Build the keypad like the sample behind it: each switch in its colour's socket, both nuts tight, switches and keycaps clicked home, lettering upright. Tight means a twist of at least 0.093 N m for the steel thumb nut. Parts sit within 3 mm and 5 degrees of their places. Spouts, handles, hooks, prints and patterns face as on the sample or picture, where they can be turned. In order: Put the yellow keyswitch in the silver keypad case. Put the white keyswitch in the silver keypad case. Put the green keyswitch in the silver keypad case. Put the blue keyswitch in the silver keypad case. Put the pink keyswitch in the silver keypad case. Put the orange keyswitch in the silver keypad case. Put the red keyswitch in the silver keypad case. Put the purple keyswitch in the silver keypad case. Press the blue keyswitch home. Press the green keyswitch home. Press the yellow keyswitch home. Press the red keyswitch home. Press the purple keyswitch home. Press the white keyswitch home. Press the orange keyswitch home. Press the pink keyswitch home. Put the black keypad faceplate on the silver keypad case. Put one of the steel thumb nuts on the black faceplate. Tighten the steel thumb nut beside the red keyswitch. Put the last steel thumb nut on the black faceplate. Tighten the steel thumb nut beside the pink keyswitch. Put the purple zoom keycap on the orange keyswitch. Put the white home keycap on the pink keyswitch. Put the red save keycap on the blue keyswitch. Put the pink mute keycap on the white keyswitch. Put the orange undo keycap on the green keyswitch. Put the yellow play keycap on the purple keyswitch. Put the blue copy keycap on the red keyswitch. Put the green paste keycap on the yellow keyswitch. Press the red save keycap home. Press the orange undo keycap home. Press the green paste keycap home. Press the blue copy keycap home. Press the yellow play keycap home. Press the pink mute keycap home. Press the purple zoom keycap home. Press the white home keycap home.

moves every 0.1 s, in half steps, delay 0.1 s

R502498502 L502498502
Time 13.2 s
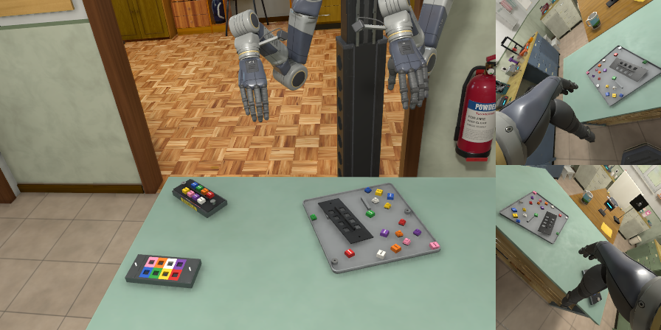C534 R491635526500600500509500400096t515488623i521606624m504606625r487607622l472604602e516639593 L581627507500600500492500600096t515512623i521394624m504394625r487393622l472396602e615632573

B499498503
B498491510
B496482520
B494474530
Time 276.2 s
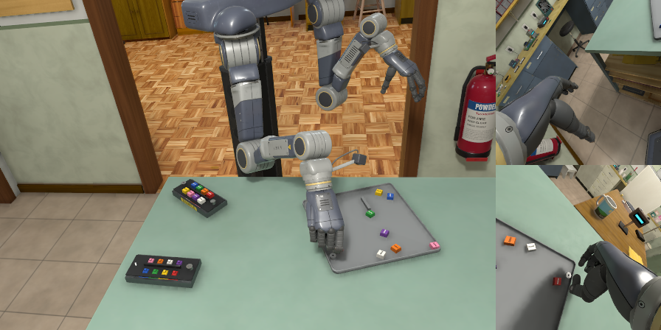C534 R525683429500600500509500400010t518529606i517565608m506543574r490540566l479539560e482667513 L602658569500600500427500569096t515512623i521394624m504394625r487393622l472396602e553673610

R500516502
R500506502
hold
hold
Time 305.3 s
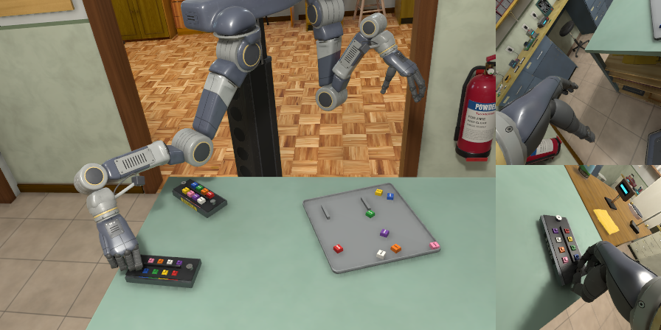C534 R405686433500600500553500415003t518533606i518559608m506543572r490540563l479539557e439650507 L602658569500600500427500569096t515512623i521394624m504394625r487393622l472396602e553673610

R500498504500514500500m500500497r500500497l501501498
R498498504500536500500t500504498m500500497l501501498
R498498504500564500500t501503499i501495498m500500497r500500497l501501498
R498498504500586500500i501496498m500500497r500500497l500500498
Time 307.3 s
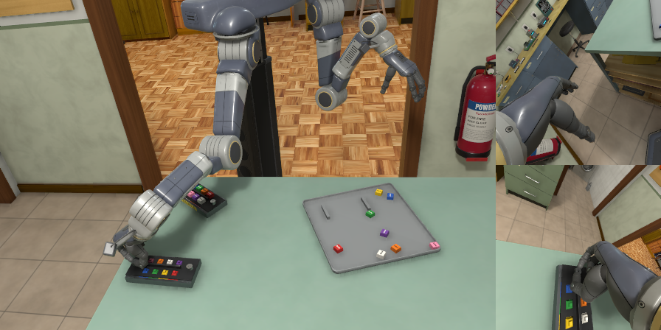C534 R405686434500600501420499560003t519533606i518558608m506545563r490543556l478542551e462645488 L602658569500600500427500569096t515512623i521394624m504394625r487393622l472396602e553673610

R500496502i501495497
R500494502498494500500t499501499i500498499
R500492502498474500500t500499500i500501500
R500492502498452500500t500498500i500503500
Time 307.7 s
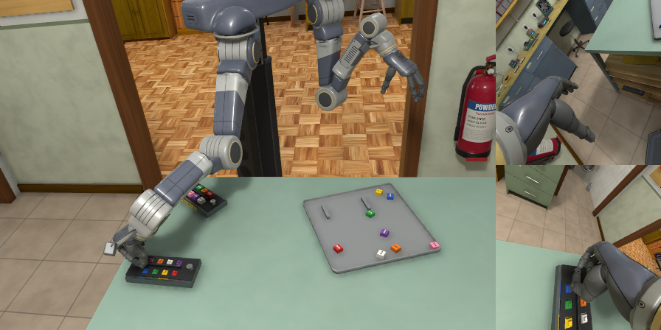C534 R405686434500600500415500553004t519533606i518559608m506545563r490543556l478542551e462647490 L602658569500600500427500568096t515512623i521394624m504394625r487393622l472396602e553673610

R500496500500430500500t500496501i500504500e504556556
R498498500500412500500t500496500i499505500m500500501r500500501
R500500500500402498500t499498500m500499505r500499502l500499501
R500498502500400500500m500498507r500498506l501498505
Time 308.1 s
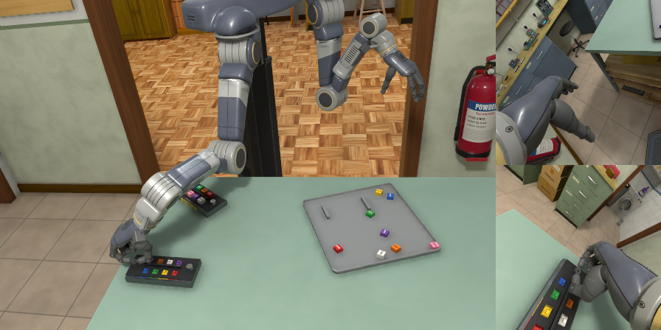C534 R405685434500600500400501493010t519529606i518564608m506545564r490542557l478542551e463660503 L602658569500600500427500569096t515512623i521394624m504394625r487393622l472396602e553673610

R498498502498400500500m500498508r500499504l500498504
R498498502500402500500m500500506l501498506
R498498502500402500500m500500504r500498503
R498498500498400500500r500498504l501500504e465498520
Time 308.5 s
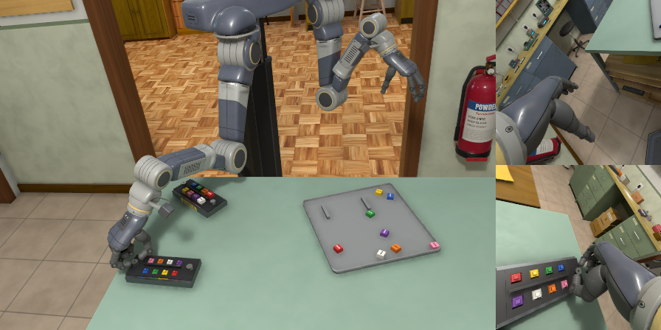C534 R405685433500600501433501426010t518529606i517565608m506543573r490541561l479539557e461664513 L602658569500600500427500569096t515512623i521394624m504394625r487393622l472396602e553673610

R498498500498400500500l500500502
R498498502500400500500m500500501r500500502
R500500502500400498500r500501501
R500500502500402498500r500501501
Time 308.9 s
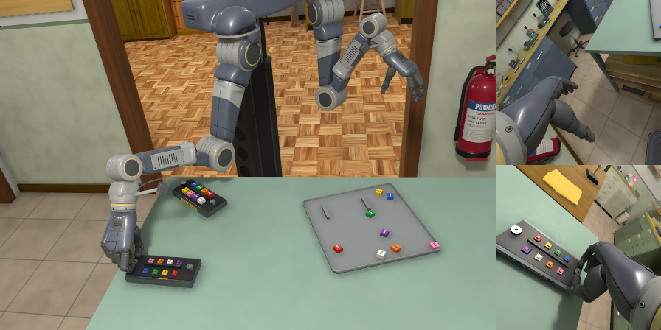C534 R405686433500600500502500400010t518529606i517565608m506543574r490539565l478539559e450660512 L602658569500600500427500569096t515512623i521394624m504394625r487393622l472396602e553673610

R498498502500414500500r500501501
R498500502498432500500
R500502502498458498500
R500502504500482500500
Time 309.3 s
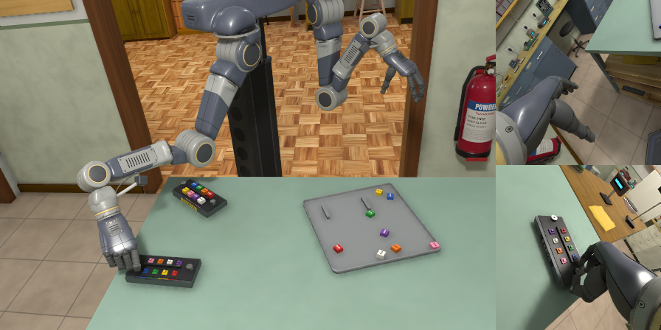C534 R405686433500600500551500414010t518529606i517565608m507543574r490540566l478539559e440650507 L602658569500600500427500569096t515512623i521394624m504394625r487393622l472396602e553673610

hold
hold
hold
Rt500505500i501495500
hold
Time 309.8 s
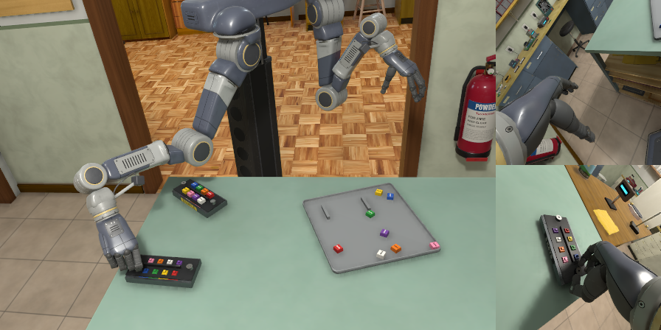C534 R405686433500600500553500415008t518530606i518564608m507543574r490540566l478539559e439650507 L602658569500600500427500569096t515512623i521394624m504394625r487393622l472396602e553673610

Ri501495500
Rt499499500i500495500
Rt500498499i500499499
Rt500501498i500497498m500500499r500500499l500500499
Rt501504498i501495497m500500497r500500497l501500497
R500498502
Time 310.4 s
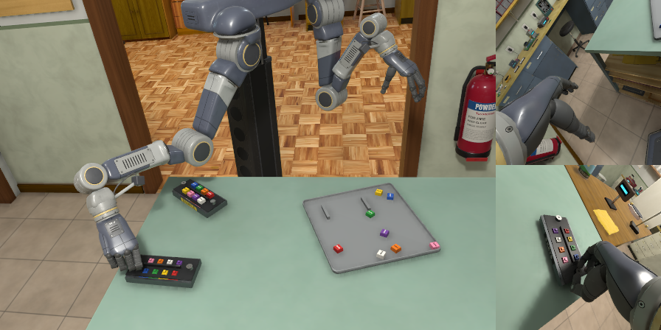C534 R405686433500600500553500415004t518532606i518559608m507543574r490540565l478539559e439650507 L602658569500600500427500569096t515512623i521394624m504394625r487393622l472396602e553673610

R500498502500506500500t500505498i501494497m500500497r500500497l501501497
R500498502500514500500t500503499i501496498m500500497r500500497l501501497
R500498502500536500500t500501500m500500497
R498498504500566500500m500500497r500501497l500501498
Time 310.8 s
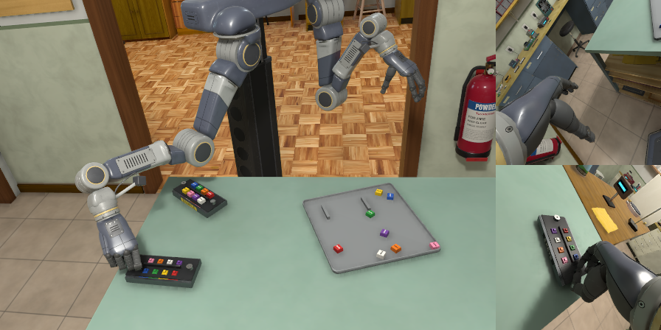C534 R405686433500600500545500411003t518533606i518559608m507543570r490540561l479540555e442653508 L602658569500600500427500569096t515512623i521394624m504394625r487393622l472396602e553673610

R498500504500586500500t500502499
R498500504500594500500m500501498
R500500506500598500500t500503499i501495498m500501498r499501498l500501499
R500500506498600500500t500503498i501494497m500501498l500501498
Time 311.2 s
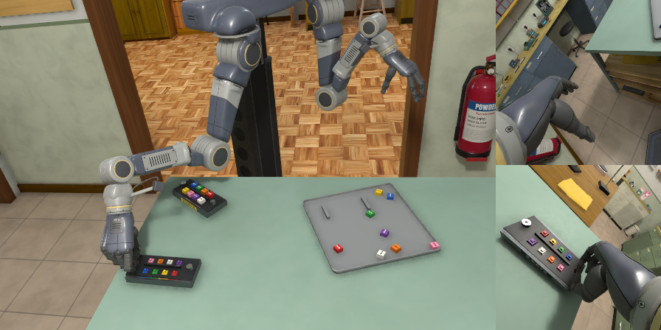C534 R405686433500600501481501402003t518533606i519559608m507544567r490541559l479541553e455663514 L602658569500600500427500568096t515512623i521394624m504394625r487393622l472396602e553673610

R500500506500600500500t500504498i501493497m500500497r500501498
R500500506500598500500i501492496m500501498r500501498e525502488
R500500506500598500500m500501498
R500500506500600500500i501493496r500501499
